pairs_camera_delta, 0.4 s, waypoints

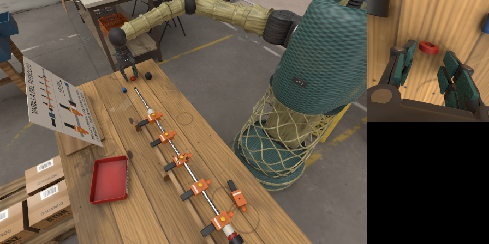R -308 -273 1115, 5 61 79, -86 43 -27, 48. Base. Camera 734, -4 -61 -79

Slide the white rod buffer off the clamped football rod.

position x=-2 y=-40 z=-54 rotation rx=-0.4 ry=+0.0 rz=+0.0 | base forward=+0 left=+0 turn_left=+0.0
